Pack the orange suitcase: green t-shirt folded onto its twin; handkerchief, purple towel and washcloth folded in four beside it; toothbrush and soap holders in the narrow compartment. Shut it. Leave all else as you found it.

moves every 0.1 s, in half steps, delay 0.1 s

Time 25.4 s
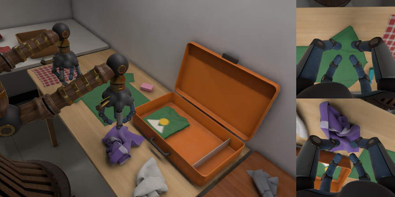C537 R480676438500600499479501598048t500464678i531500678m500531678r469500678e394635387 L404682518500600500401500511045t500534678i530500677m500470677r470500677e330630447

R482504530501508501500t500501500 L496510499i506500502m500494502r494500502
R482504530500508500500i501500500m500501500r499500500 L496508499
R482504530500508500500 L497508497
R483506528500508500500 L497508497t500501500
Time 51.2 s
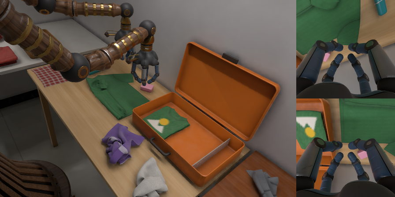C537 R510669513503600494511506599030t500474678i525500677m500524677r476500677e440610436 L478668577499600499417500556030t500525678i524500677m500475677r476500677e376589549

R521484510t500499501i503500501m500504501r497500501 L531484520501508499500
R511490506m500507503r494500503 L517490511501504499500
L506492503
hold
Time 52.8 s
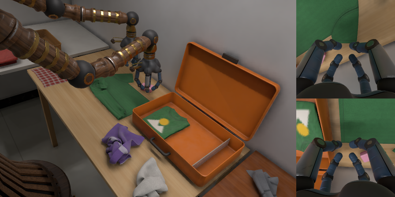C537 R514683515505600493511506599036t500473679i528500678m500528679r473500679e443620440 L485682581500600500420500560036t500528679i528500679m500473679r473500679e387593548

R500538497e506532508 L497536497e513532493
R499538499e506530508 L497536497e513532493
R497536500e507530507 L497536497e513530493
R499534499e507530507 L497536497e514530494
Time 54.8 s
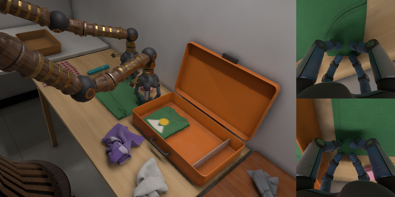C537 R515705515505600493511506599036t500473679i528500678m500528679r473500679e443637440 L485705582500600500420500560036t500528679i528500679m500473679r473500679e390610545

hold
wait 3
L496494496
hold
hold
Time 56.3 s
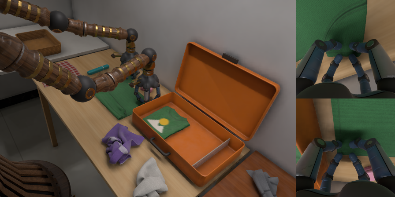C537 R515706515505600493512506599036t500473679i528500678m500528679r473500679e443637440 L485706582500600500420500560035t500528679i528500679m500473679r473500679e390610544

R499502499 L496506496
Li500501500m500499500
R500504497 Lr499501500
Ri501500501 Lr498501500
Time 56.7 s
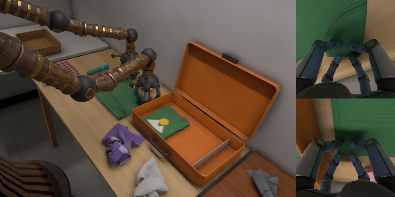C537 R515706515505600494511506599035t500473679i527500678m500527678r473500679e443637440 L485706582500600500420500560035t500527679i528500679m500473678r473500679e390610544

Rt500501500r501500500 Lt500499500i499500500m500501500r501500500
Rt500507497i491500496m500491496r510500496 Lt500493497i490500496m500509496r510500496
Rt500514493i482500491m500482491r519500490 Lt500487494i481500491m500519491r519500491
Rt500516491i477500487m500477487r523500486 L496506496t500484491i477500487m500523487r523500487
R499500499t500515492i478500487m500478487r522500487 Lt500485491i478500486m500522486r522500486
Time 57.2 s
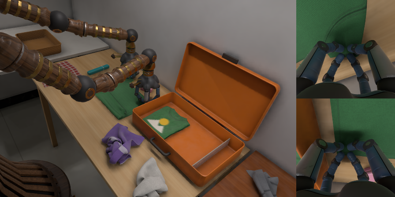C537 R515707515505600493511506599013t500483674i516500673m500516673r486500672e443637440 L485707582500600500420500560013t500517674i515500673m500485673r486500673e391610544

R497498497 L496498496t500489493i483500489m500517489r517499489
Rt500489507i516501509m500516509r486500510 L496496496t500489494
Rt500491505i510501507m499509506r490500507 Lm500517490
Rt500502500i497500500m499496499r503500499
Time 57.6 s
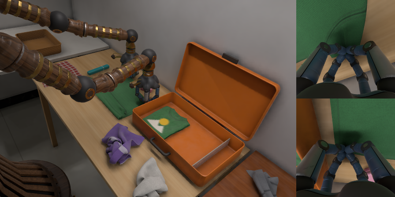C537 R515707515505600493512506599013t500483675i515500673m501516674r487500674e443637439 L485707581500600500420500560008t500515673i511501671m500487672r488500671e391610544

Rt500516491i478500487m500477487r521500486 Lt500489493r517500489
Rt500517489i476500484m500476484r524500483 Li484499490m500518489
Rt500512493i482501489m500482489r517501489 Lt500489494i485499491m500517490r517499490
Rt500491506i512501507m500512507r487501508 Lt500490495i486499492m500515491r516499491
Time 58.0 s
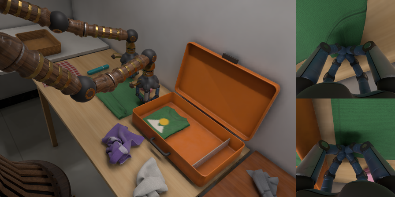C537 R515707515505600493512506599003t500488673i509499671m500510671r491499671e443637439 L485708581500600500420500560008t500515673i511501671m500488672r488501672e391610544

R499496499t500493506i509501508m500509508r490501508 L494494497t500488493i484498489m500518489r518499489
R499492499t500496505i506501506m500506506r494501506 L494488497t500487492i483499488m500519487r519499487
R499488499t500502502i501500503m500501503r500500502 L493482496
R496486499t500505500i497500501m500497501r504500500 L490472496t500486492
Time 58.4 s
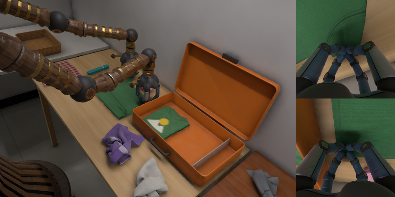C537 R515706515505600493511506599016t500482679i516500678m500517678r482500679e443637440 L485706581500600500420500560008t500515674i510501672m500488673r488501672e390610544

R496482499t500506500i495500500m500495500r505500500 L489466494
R494480497t500505500i495500500m500495500r505500500 L486464492500496500500m500520487
R494480497t500505500i495500500m500494500r505500500 L484464490500490500500i482499488r520500487
R493480496t500506500i494500500m500494500r505500500 L483462489499488501500
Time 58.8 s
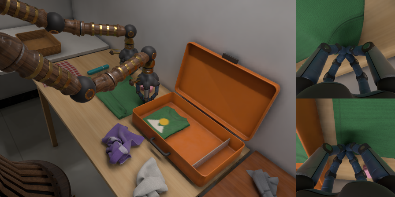C537 R514702515505600494511506599006t500488680i513500680m500513679r487500679e443637439 L483699580501600500419500558007t500514675i510501672m500488673r488500673e384613548

R492482492t500506499i493500499m500493499r506500499 L482464487499490501500
R492484492t500505498i494500497m500494497r505500498 L479468487500490500500t500486491
R490486490t500507496i490500495m500490495r509500496 L480474486500492500500
R492488492t500507496 L484480490499494501500
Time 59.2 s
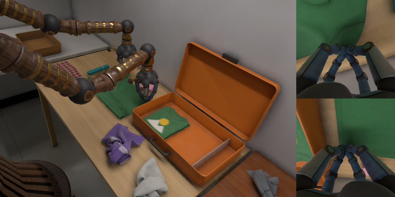C537 R513699514505600494511506599003t500490681i511500681m500512681r488500681e442639438 L479692578501600501414500551007t500514675i510502672m500488673r488501673e377617551

R494492494 L489486492499496501500m500520487r521499486
hold
Ri491500495
Lt500486491m499520487
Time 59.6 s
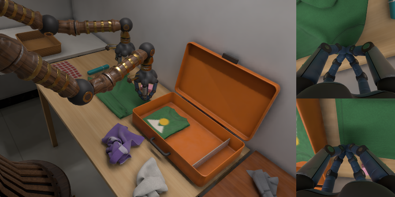C537 R512698513505600493511506599002t500490680i511501681m500511681r489500681e441640437 L477689577500600500413500549006t500514674i510502673m501489673r488500673e375619552

R499498496i492500495 Li481498487
Rm499491495
Rt500506496
Ri492501496r507501496
hold
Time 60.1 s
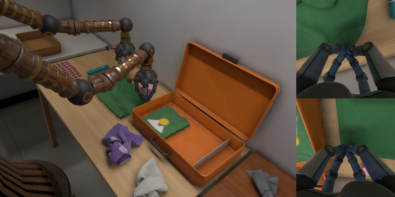C537 R512698513505600493511506599002t500490680i511500680m500511681r489500681e441640437 L477689577500600500413500549005t500513674i510502673m501489673r489501673e375618552

Rt500506497m499492496
Rt500505497r507500496
Ri493501496m500492495
hold
Rt500501498i498501497m500497497r502500497
R500498500501500501500t500486501i511501499m500510499r489500499
R501500504t500479500i526501502m499522500r477500500
R503500506501500501500t500478500i524501500m500527502r477501501
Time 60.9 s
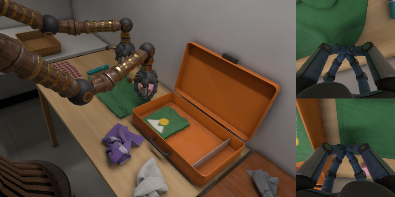C537 R512698513504600494511506599013t500482680i516501679m500515679r484500679e442639437 L477689577500600500413500549005t500513674i510502673m501489673r489501673e375618552

R501502507504500501500t500486499m500517500r484500500
R501502507506500503500t500494499i506500499
R501504507 L497496497
R504504507503500503500i500499500
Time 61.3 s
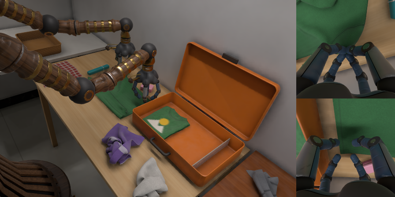C537 R513699515503600496511503599052t500464679i536501679m500536679r465500679e442638438 L477689577500600500413500549005t500513674i510502673m501489673r489501673e375618551

R503506506506500503500
R503506503506498503500i499499500m500499500
R501506501t500501500r501500500
R503506503503500500500
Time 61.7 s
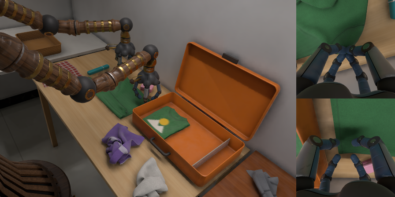C537 R514700517500600499511501599052t500464679i536501679m500536679r464500679e443637439 L477689577500600500413500549005t500513674i510502673m501489673r489501673e375619552

R501510501 L499498499
R500512500501500501500
R500510500
R499508499
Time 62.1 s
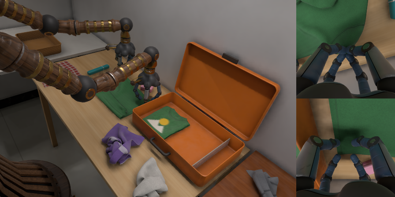C537 R514703518500600500511500599050t500465679i535500679m500535679r465500679e444637439 L477689577500600500413500549005t500513674i510502673m501489673r489501673e375618552

R499506499
R499506499
hold
hold
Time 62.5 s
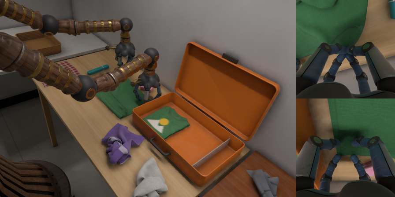C537 R514705518500600500511500599050t500465679i535500679m500535679r465500679e444636440 L477689577500600500413500549005t500513674i510502673m501489673r489501673e375618552

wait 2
R499502499
R499504499
R497502497
R499502496
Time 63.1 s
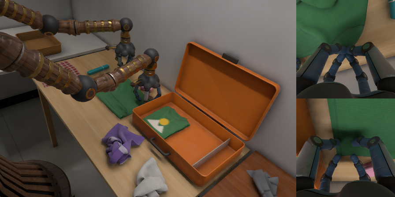C537 R514706518500600500511500599050t500465679i535500679m500535679r465500679e444636440 L477689577500600500413500549005t500513674i510502673m501489673r489501673e375618552

hold
R499502499
hold
R499502499
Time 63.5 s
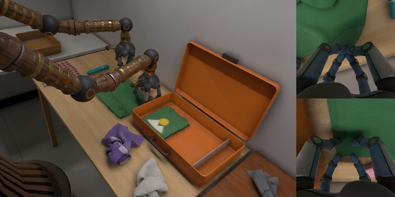C537 R514706518500600500511500599050t500465679i535500679m500535679r465500679e444637439 L477689577500600500413500549005t500513674i510502673m501489673r489501673e375618552

hold
R497504497i499500499
hold
Rt500503500i497500500m500497500r503500500
Rt500505498i493500497m500492497r507500497
Rt500512494i482500492m500481491r518500492
R500504497t500517492i475500488m500475487r524500488
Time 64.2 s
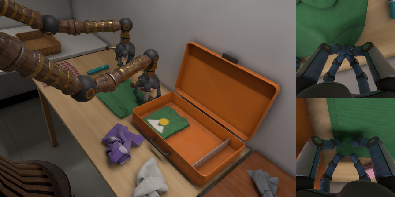C537 R514707518500600500511500599044t500468678i532500678m500532678r468500678e444637439 L477689577500600500413500549005t500513674i510502673m501489673r489501673e375618552

R500502497t500511495i483500492m500483492r516500492
R499500499t500504499i494500498m500494498r506500498
Rt500498503i502501503m501503504r497500504
R499502499t500496504i506501505m501507505r494500505
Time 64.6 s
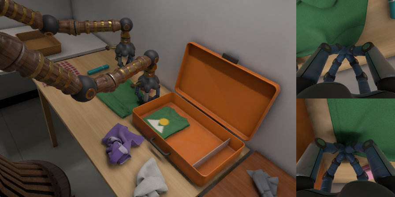C537 R514708518500600500511500599011t500482672i513499670m499512669r487500669e444637439 L477689577500600500413500549005t500513674i510502673m501489673r489501673e375618552

Rt500495504i507500505m501508505r492500505
R497502497i507500504m500507504r493500504
R499506496t500495503i506500503m500505503r494500503
R499506496t500495503i505500503m500504503r495500503
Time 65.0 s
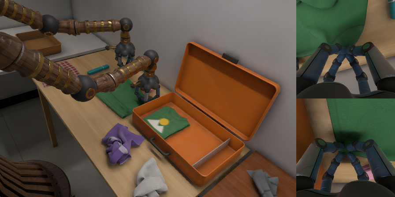C537 R514707518500600500511500599021t500479675i519500675m500520675r480500674e444636440 L477689577500600500413500549005t500513674i510502673m501489673r489501673e375618552

Ri505500503
Rt500495503i505500503m500505502r495500503
R497506497t500496503i505500503m500504503r496500503
Rt500499501i500500501m500499500r499500501
Rt500504498i493500497m500491496r507500497
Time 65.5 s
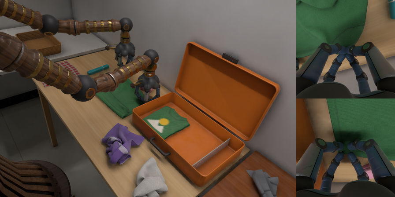C537 R514707518500600500511500599025t500477677i522500676m499522677r478500676e444636440 L477689577500600500413500549005t500513674i510502673m501489673r489501673e375618551

R497506494t500507496i488500494m501487493r511500494
Rt500510495i485500491m500484491r515500492
Rt500513493i480500488m500480488r520500488
R499502499t500512494i482501489
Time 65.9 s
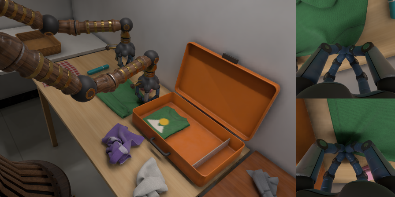C537 R514708518500600500511500599008t500484673i513499672m499512672r487500672e444637439 L477689577500600500413500549005t500513674i510502673m501489673r489501673e375618552

Rt500511494i483501490m501484490r515500491
Rt500510495i485501490m501486491r512499492
R499504499t500509496i486501492m501487493r511499494
Rt500511494i483501489m501484490r514499491
Rt500512493i481500488m501482488r516499490
Rt500513492i480500487m501481487r517499489
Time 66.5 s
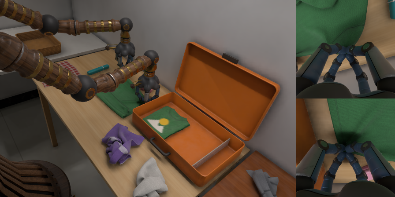C537 R514708518500600500511500599007t500485674i512499673m499511672r490501672e444636440 L477689577500600500413500549005t500513674i510502673m501489673r489501673e375618552

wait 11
R497492497
R496480496
R496470493
R493464490
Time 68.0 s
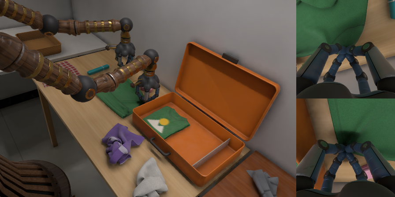C537 R514706518500600500511500599007t500485674i512500673m499511673r490501672e444637439 L477689577500600500413500549005t500513674i510502673m501489673r489501673e375618552

R489466489
R487474487
R492488492
hold
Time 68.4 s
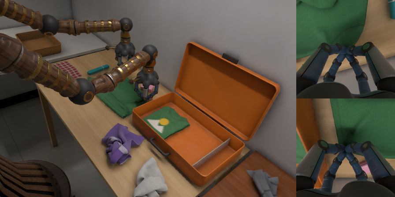C537 R512699516500600500511500599007t500485674i512500673m499511673r490501672e442639437 L477689577500600500413500549005t500513674i510502673m501489673r489501673e375618552

R499498499
hold
hold
hold
R497496494501500499500 L490494493501496499500
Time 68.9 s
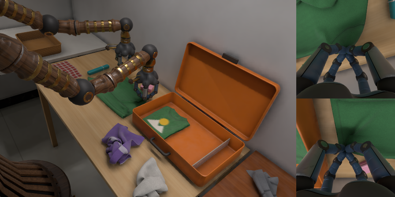C537 R512699515500600500511500599007t500485674i512500673m499511673r490501672e442639437 L477689577500600500413500549005t500513674i510502673m501489673r489501673e375618552

R496496493503500497500 L484490487504492496500
R492494492503500494500 L479488482504490493500
R490492490504500493500 L473486479506488492500
R487494487507500493500 L467486476508484489500e450538496
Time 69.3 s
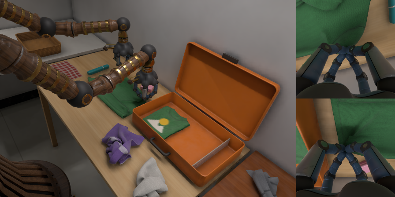C537 R511698514502600502511498599007t500485674i512500673m499511673r490501672e440641435 L474688575503600502411502545005t500513674i510502673m501489673r489501673e369623552

R487496487507502493500 L462486473508482486500
R486498486507502490500 L459490470508480486500
R486498486507500490500 L459498468508478486500
R487502484507500490500 L460502469508478483500
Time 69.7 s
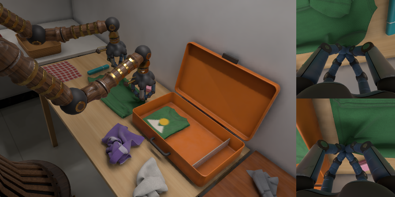C537 R508697512509599507511492599007t500485674i512500673m499511673r490501672e435647430 L467685570513599510406509532005t500513674i510502673m501489673r489501673e355634549

R486502486508500489500 L460506469508480480500
R486504486510500490500 L459508470508482480500
R486504486508500492500 L459510470507480482500
R487504487507500490500 L462514470508480480500e446550429
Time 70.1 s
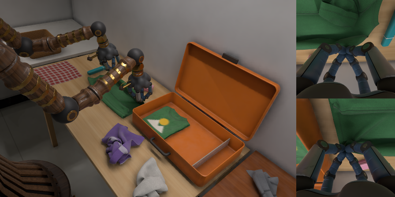C537 R506698510516598513510485598007t500485674i512500673m499511673r490501672e428653423 L458686564526595519404522518005t500513674i510502673m501489673r489501673e341648537

R487504487508500489500 L465516470508480480500e448550417
R489506489507500490500m501481487 L466516475507482482500
R489508489506500492500 L469518475506486483500
R490508490507500493500 L473518479506488483500
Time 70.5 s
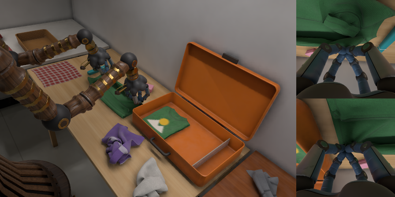C537 R503699507524595519509479597007t500485674i512500673m499511672r490501672e421658417 L450689558536589528407536505005t500513674i510502673m501489673r490501673e328660517

R492506492507500493500 L479518482506490486500
R493506493504500493500 L483516483506492489500
R494506494503500494500 L483516486504492490500
R493508493504500496500 L480520486504490487500e514498370
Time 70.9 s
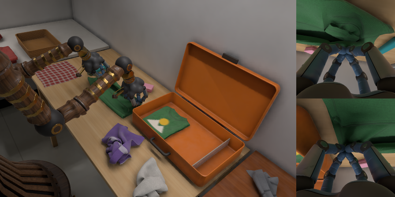C537 R502701506529593523507474596007t500485674i512500673m499511673r490500672e416660412 L446692554544583534412547500005t500513674i510502673m501489673r490501673e325666488

R493508493506500494500 L479524484504490487500m499520486e511490373
R493506493506500494500 L480524483504492490500e507486400
R494504494504500496500 L483518489504492493500e503488432
L490510493503494494500
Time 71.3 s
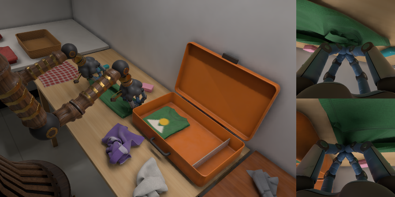C537 R500703505532591526506471595007t500485674i512500673m499511673r490500672e413662408 L442697552549578538417555496005t500513674i510502673m501489673r490501673e328664461

R497500500 L496504499501498499500
hold
hold
hold
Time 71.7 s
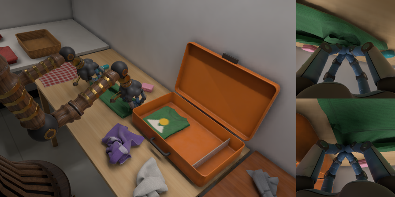C537 R500703505533591527506470595007t500485674i512500673m499511673r490500672e412662408 L441698551550577540418557494005t500513674i510502673m501489673r490501673e328663457

hold
hold
R499500501 L499500501
hold
hold
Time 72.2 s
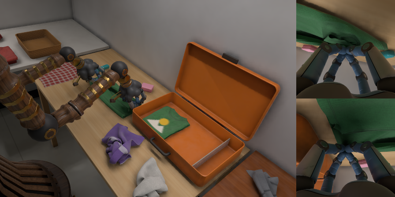C537 R500703505533591527506470595007t500485674i512500673m499511673r490500672e412662408 L441698551550577540418557494004t500513674i510502673m501489673r490501673e328663457

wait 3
R499498499
R500498500 L500500500
R503498503 L503500506
R507498504 L506502508
R508500506 L507502510
